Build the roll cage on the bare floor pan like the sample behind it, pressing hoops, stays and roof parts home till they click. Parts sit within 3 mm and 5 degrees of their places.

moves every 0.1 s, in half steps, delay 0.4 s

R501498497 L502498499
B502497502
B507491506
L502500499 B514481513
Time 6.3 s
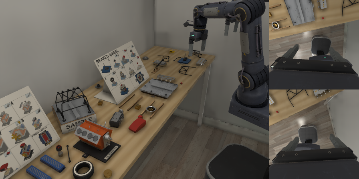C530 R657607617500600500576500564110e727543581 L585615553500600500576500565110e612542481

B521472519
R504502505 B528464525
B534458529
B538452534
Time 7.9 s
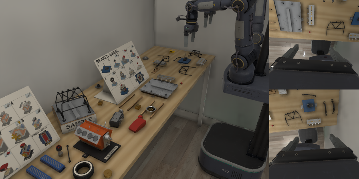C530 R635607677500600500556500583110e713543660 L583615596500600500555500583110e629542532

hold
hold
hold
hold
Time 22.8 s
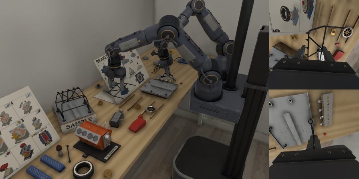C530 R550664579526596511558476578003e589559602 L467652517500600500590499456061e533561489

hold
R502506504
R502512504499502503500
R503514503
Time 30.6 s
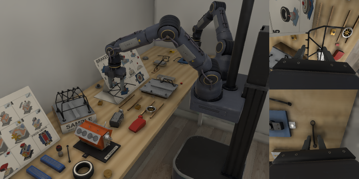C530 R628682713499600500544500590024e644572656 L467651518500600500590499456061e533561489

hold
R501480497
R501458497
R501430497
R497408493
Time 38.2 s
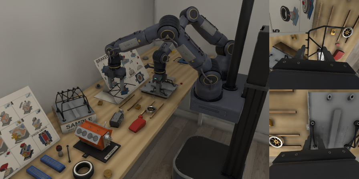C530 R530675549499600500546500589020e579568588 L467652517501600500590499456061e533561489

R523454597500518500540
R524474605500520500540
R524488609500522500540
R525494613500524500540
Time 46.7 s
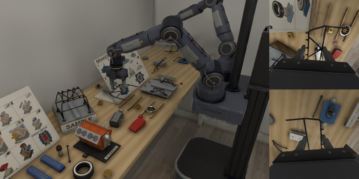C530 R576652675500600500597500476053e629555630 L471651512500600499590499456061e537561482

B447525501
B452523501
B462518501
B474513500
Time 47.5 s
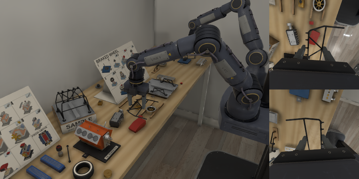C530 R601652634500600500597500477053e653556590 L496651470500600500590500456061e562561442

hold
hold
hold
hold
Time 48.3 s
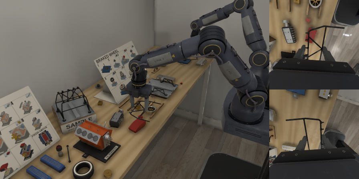C530 R602652631500600500597500477053e655555587 L498652467500600500590500456061e564561439

R497500493500426500500 L531468600483498533500
R497500493500424500500 L532474602486494540500
R499498492500424500500 L530478602492492549500
R499498492500424500500 L527478601500494552500
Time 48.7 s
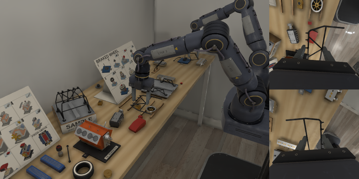C530 R602652630500600500600500500053e656556587 L500645475492599493590504456061e568557442

R497498493500422500500 L528478603510496554500
R497498493500422500500 L528478603517496556500
R497498493500424500500 L527478601525500555500
R497498493500422500500 L528476603531504554500
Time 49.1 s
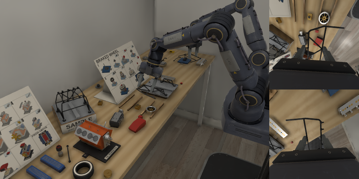C530 R601652629500600500585500553053e658556589 L506639496465592483587525458061e574551453

R499498492500422500500 L527476601534512551500e515504552
R499500492500424500500 L528474603536518546500e509508553
R496498491500426500500 L531476604537522543500e503512555
R496498491500430500500 L535478609537528541500
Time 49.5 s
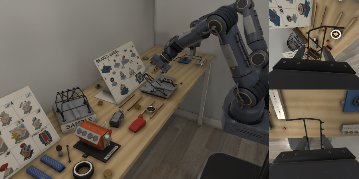C530 R600652628500600500543500591053e659557590 L512635519431572491570562464061e581549465

R496498491500440500500 L538488612535532537500
R497498493501454502500 L539500609532532534500
R498498494500474500500 L534530596526532532500
R500498496500490500500 L529558579520530528500
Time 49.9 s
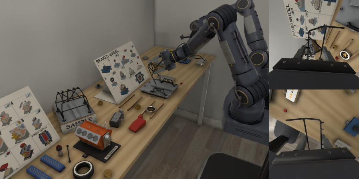C530 R599652626500600500488500599053e661558592 L518630541412544515541589478061e583550477

L520584548513522521500
L511594521508514514500
L503578503505508507500
L499554498
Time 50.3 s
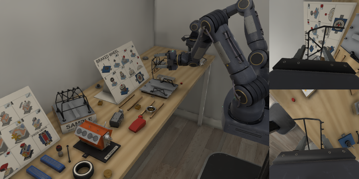C530 R599652625500600500455500589053e662559593 L526631564411515542513599493061e581559493

L498532496
L500518496
hold
hold
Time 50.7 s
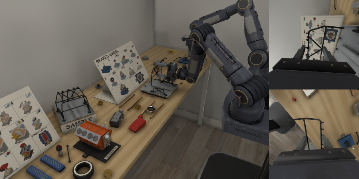C530 R599652625500600500454500589053e662559593 L529649571416502553501600499061e576576509

hold
hold
hold
L498498494
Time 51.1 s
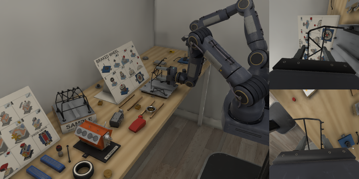C530 R599652625500600500454500589053e662559593 L529654571416502554502600499061e575580511

hold
hold
L501500497
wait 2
L503502497
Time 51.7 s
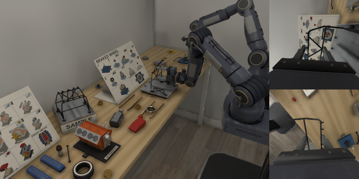C530 R599652625500600500454500589053e662559593 L528653571416502554502600499061e575580511

L505508496
L503512497
L501514497
L501516497
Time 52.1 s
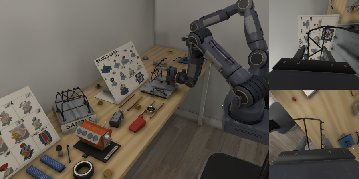C530 R599652625500600500454500589053e662559593 L528654571416502554502600499061e575580511

L501518497
L501516497
L500514496
L500516496500500500500
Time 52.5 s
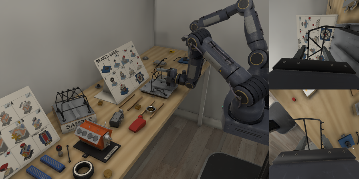C530 R599652625500600500454500589053e662559593 L529657571416502554502600499061e575582512

L498520496
hold
hold
hold
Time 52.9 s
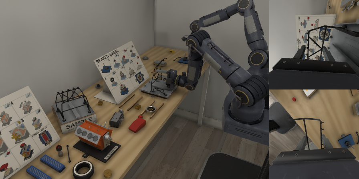C530 R599652625500600500454500589053e662559593 L529659571416501554501600500061e574584513

R499498498
L500516496
L500506496497500499500
L500496496500500500500
L500494496
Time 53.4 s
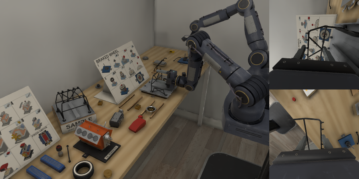C530 R599652625500600500454500589053e662559593 L529659571415499553499600501061e574586514

hold
hold
hold
hold
L501496497
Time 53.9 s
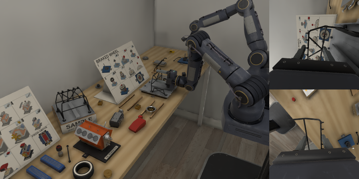C530 R598652625500600500454500589053e662559593 L529659571416499553499600501061e574585514

L501498497500500500517
hold
hold
hold
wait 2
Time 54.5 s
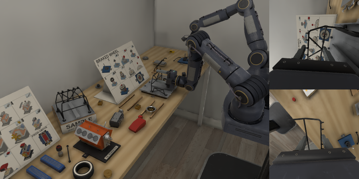C530 R599652625500600500454500589053e662559593 L529659571416499554499600501061e574585514

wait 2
L516500487
R498496494503500501500 L529492477
R486484476510498504500 L528458478
R469472452520494507500 L513424479502498495500
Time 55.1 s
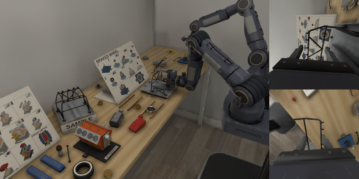C530 R599652625500600500454500589053e662559593 L529659571416499553499600501078e574585514

R454468430531490513500 L498418468505492481500
R443470420540488518500 L485434454509486464500
R439472417547488524500e494470450 L478454438510478452500
R437472418550488531500 L475472426511474448500
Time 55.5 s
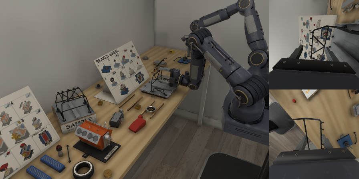C530 R596650622498600505453495588053e662558592 L533653568416500554500600501078e576581513

R439474421548488536500 L476490421510472446500
R440472423545488540500 L476502421510470446500
R441472425541486541500 L477510425508468447500
R440470423540484544500 L481514428508466447500
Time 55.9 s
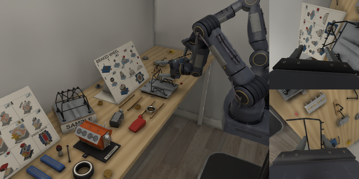C530 R584645606483593534449462577053e662550581 L530641557412521543527596508078e576563495

R441470421541480546500 L483516427506464448500
R440470419538478545500e418520480 L484518426504462448500
R438474413538476545500 L484518426504462448500
R439484411537474543500 L488516429505462450500
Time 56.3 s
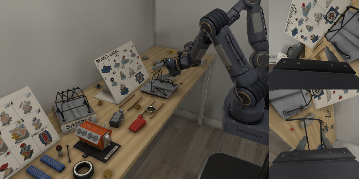C530 R572639590455569557458427555053e656547572 L525642541419552527558578524078e576553475

R441508412538474538500 L487516427505462450500
R450536421534478534500 L489516427503462451500
R469568446526484526500 L488514425505462450500
R487588473518490516500 L490514424505462450500
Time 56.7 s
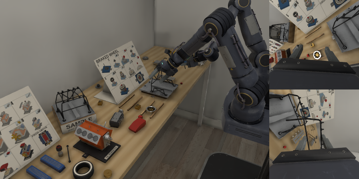C530 R559634572429533562479406526053e640550567 L521646526438578510573552545078e577550463

R497578493e431580464 L488512418506460452500
R502556499e462548460 L485512417506462456500
R503530501e482524468 L486510430506470467500
R503518501e490512476 L490508444503478477500
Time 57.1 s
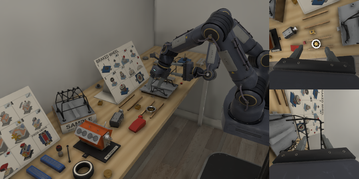C530 R550644558416504554497400503053e613567556 L518649510468595500571523567078e573552454

Re496504486 L494504470500488489500
L501500491
R503500503
L503498501500500500500
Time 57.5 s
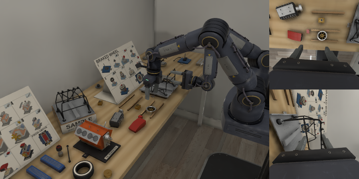C530 R549655557415501553499400501053e603579548 L514651494497600501556501583078e568556447

L502498499
hold
hold
hold
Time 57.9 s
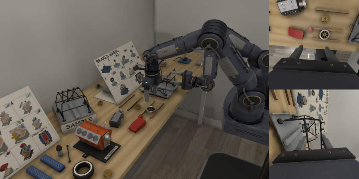C530 R549655558415502553499400501053e602579546 L514652492500600500553500585078e566557446

L503498503
R505498502
hold
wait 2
R502504499
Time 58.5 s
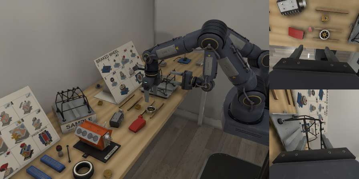C530 R549655558415502553499400501053e602579546 L514652492500600500553500585078e566557446

R504508498
R504512498
R503514501e493512483
R503516501e492512475
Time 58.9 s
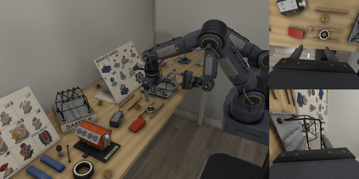C530 R550655558415502553499400501053e602579546 L514652492500600500553500585078e566557446

R503516501e492514475
R503514501e492514486
R503514501e492514492
R503518501e492516490
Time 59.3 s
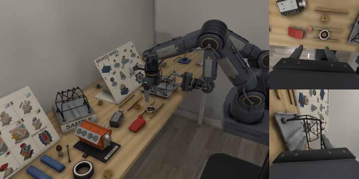C530 R550658558415502553499400501053e601581545 L514652492500600500553500585078e566557446

R501520502e494514485
Re495510489
hold
hold
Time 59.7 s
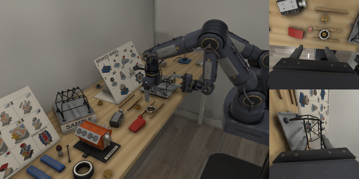C530 R550660557415500553500400500053e599583541 L514652492500600500553500585078e566557446

L503498501
R503518501498500494500
R503506501498500496500
R503496501500500500500
R503494501
hold
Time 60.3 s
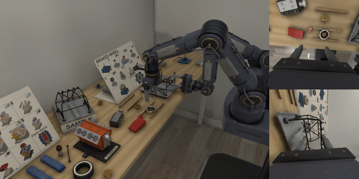C530 R549660557415498553502400499053e599584539 L514652492500600500553500585078e566558446

hold
hold
hold
R503496501
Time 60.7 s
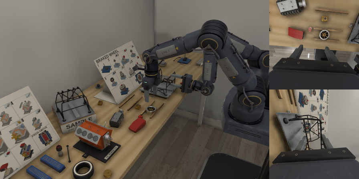C530 R549660558415498553502400499053e599584539 L514652492500600500553500585078e566558446

R503498501500500500517
hold
R503500501
R503502501500500500500 L503500501
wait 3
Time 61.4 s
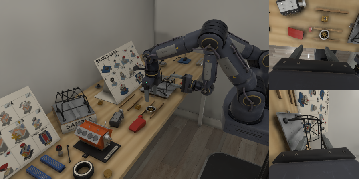C530 R549660558416498553502400499058e599583539 L514652492500600500553500585078e567557446

R516498491e502498478
R530492483e506492458
R532464482e522464469
R523432497499502498500
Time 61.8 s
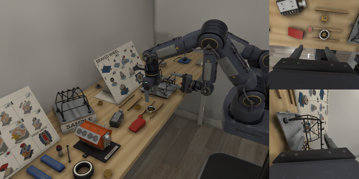C530 R549660558416498554502400499070e599584539 L514652492500600500553500585078e566557446

R521420519492512490500
R528426540485524480500
R537442563481532469500
R545464577478536464500
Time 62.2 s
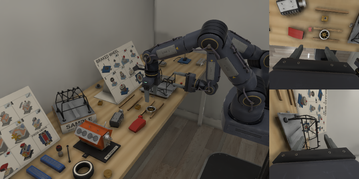C530 R554655555416498553501400499070e601580533 L514652492500600500553500585078e566557446

R548486578477534460500
R548500573478532457500
R548510573476530454500
R547516567476526452500
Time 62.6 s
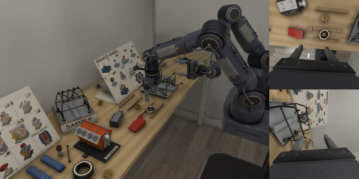C530 R560641565428519567485402512070e619559542 L514652492500600500553500585078e566557446

R547518565473520451500
R545518561471514451500
R547516561467508453500
R546516559462504455500
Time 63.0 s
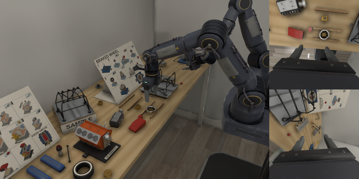C530 R570642581456550575460414534070e635549554 L514652492500600500553500585078e566558446

R547516561457500459500
R548516562453496465500
R550516568448494474500
R550516572444494484500
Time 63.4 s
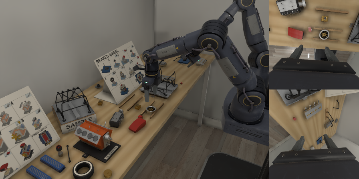C530 R579646594484576563439443554070e644547563 L514652492500600500553500585078e566558446

R550516579446494496500
R548514578454496504500
R539510566467498505500
R526506548481500506500
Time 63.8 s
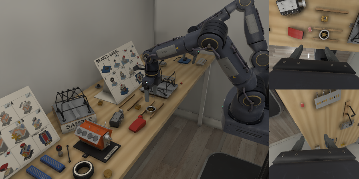C530 R589649608503595532428480567070e651550576 L514652492500600500553500585078e566557446

R514502522491500504500
R507500506
hold
hold
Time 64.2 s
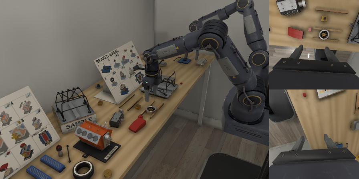C530 R597652623501600503427499569070e658556588 L514652493500600500553500585078e566557446

hold
hold
R499498498
R498498496
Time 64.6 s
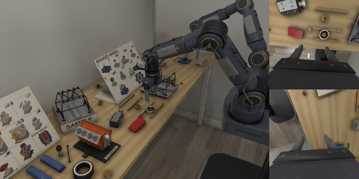C530 R598652625500600500427500569070e659557590 L514652492500600500553500585078e566557446

hold
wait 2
B502498500
B506492500
B513484500
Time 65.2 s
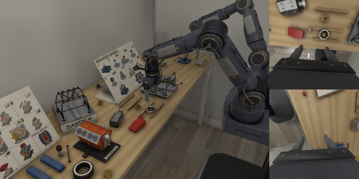C530 R598652625500600500427500569070e659557590 L514652492500600500553500585078e566557446

B521475499
B528468499
B533461499
B537457499
B541452499
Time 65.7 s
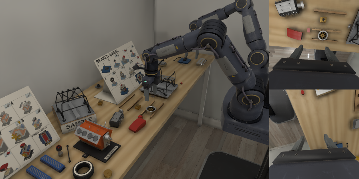C530 R598652628500600501427499569070e658557594 L514652496500600501553500585078e566558450

B543449499
R503500501 B544447499
B544448498
B543450498
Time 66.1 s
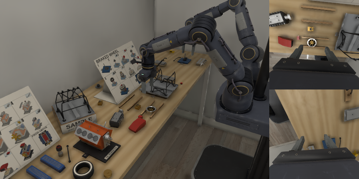C530 R595652649500600500428500569070e656557615 L511652517500600500553500585078e563558471

B540454499
B535459499
B530464499
B524472499
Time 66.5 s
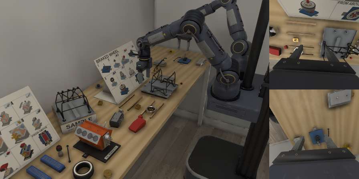C530 R592652678500600500428500569070e653557643 L507652546500600500553500584078e559557499

B517480500
B509489500
hold
hold
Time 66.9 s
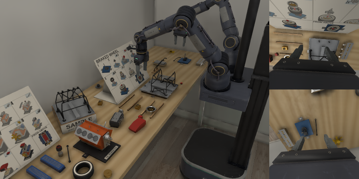C530 R590653702500600500428500569070e650557666 L504652570500600500554500584078e556557523

hold
hold
hold
hold
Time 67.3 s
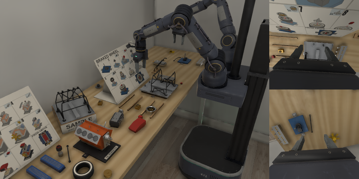C530 R589653709500600500428500569070e649557673 L503652578500600500554500584078e555557530

hold
L520494526500500500460
L538490556500500500460
L553486580501500502460
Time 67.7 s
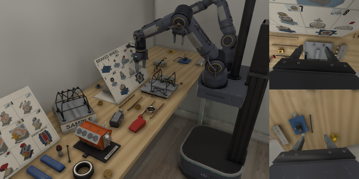C530 R589652709500600500428500569070e649557673 L503652577500600500554500584078e555557530

L559484590501500502460
L563482595503500501464
L563482593503498501500
L565484594
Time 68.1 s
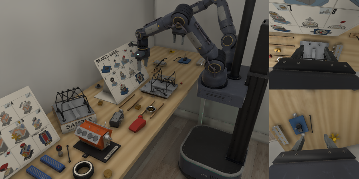C530 R589652708500600500428500569070e649557673 L508651585500600500554500584065e556557532

L564484597
L563484593503500501500
L563482593
L563486595503500501500e505512563
